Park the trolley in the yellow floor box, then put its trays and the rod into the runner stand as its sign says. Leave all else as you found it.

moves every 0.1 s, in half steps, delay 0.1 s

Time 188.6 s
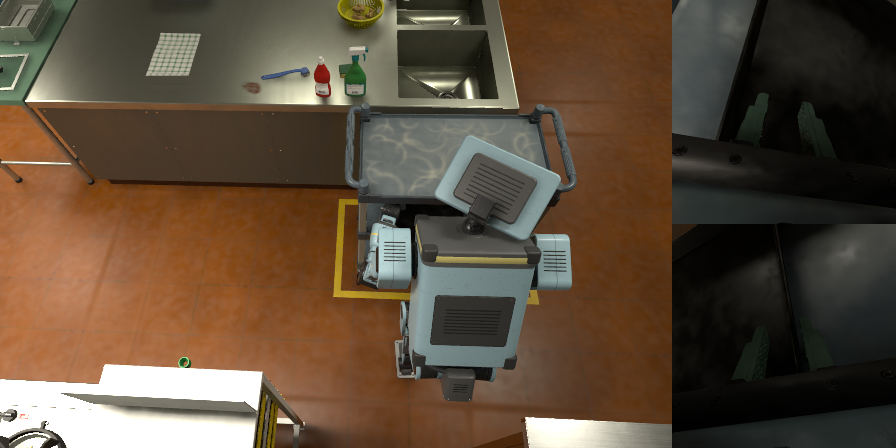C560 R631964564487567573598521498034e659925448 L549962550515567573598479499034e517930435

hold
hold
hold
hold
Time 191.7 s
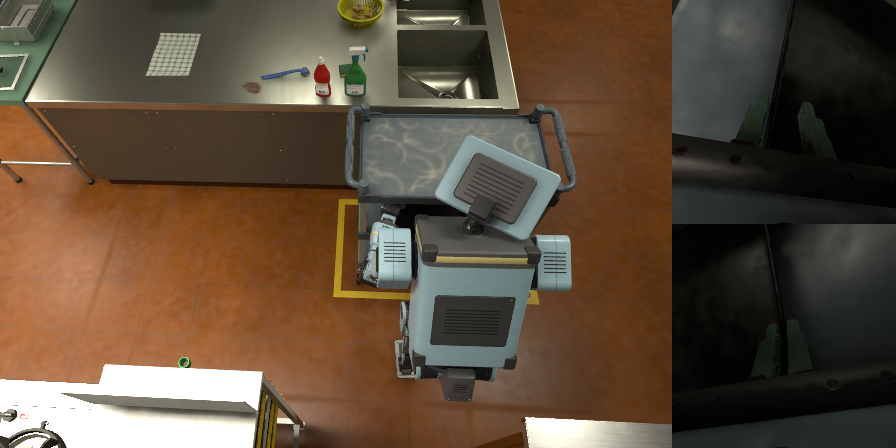C560 R644971564485571568597523498009e667922452 L549962550515567573598479499034e517929437

hold
L502516502496502500500
L502532502494502500500
L502538502492502501500
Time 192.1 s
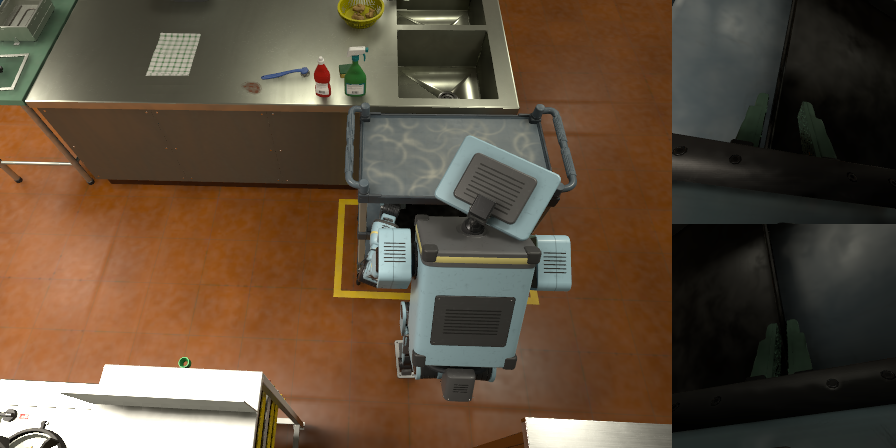C560 R644971564485571568597522498009e667922452 L549964550516568571598479498034e517929437

L502536500492504501500
L500522500
L500508500498500500500
hold
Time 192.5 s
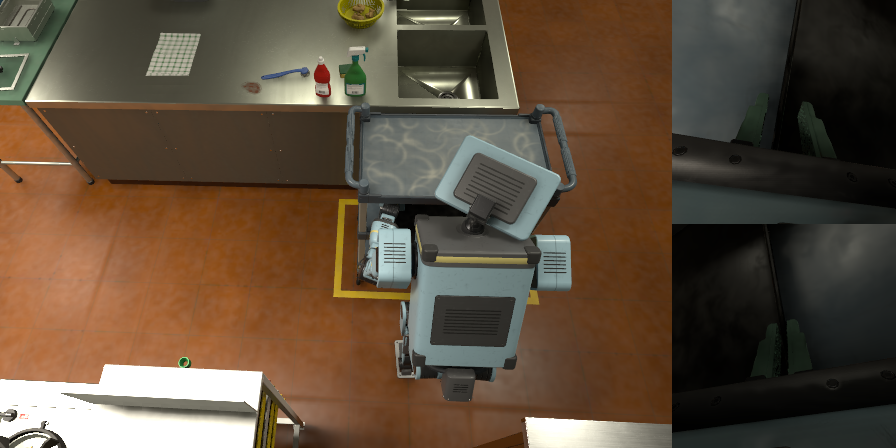C560 R644971564485571568597522498009e667922452 L549971550517571568598480497034e517929439

L500498500500500500466
hold
L500500500
hold
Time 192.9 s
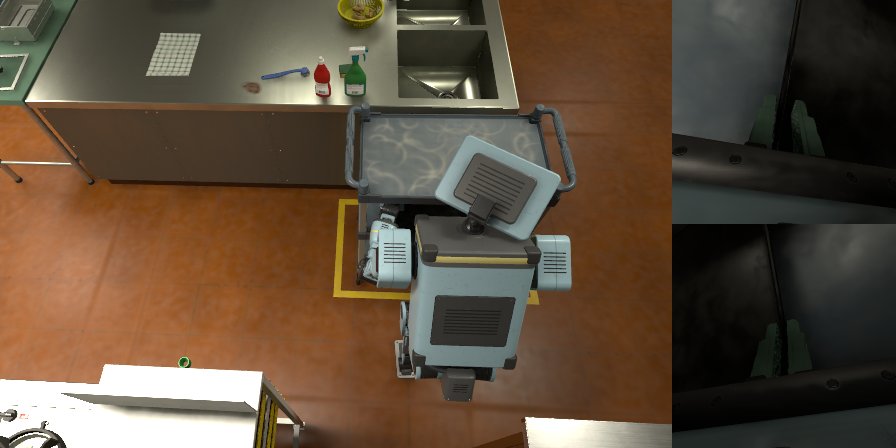C560 R644971564485571568597522498009e667922452 L549971550516571568598480498012e518929439

hold
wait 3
R500484498502500498500 L504484498
R499470490 L503472492502502500500
R498468462504500498500 L502470464e480504465
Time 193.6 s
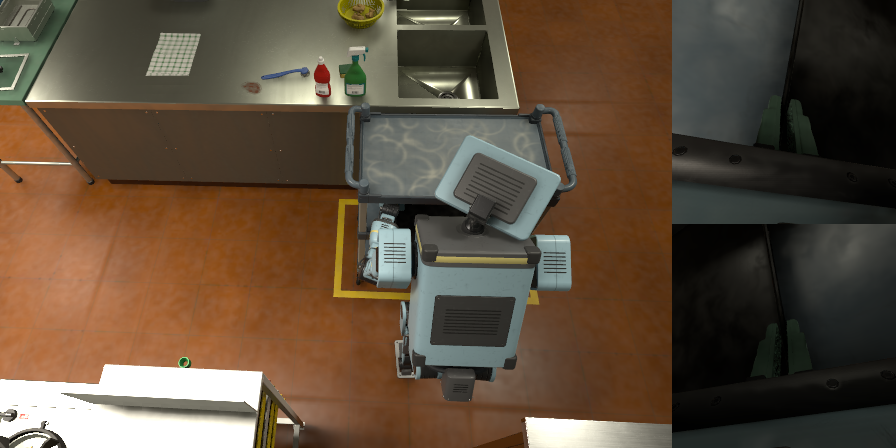C560 R644970564485572568598522498009e667922451 L549970550517572568598479498009e517929439

R495480428 L497480428
R496490408 L498488408
R500490406 L500490406
R502492408 L502492410
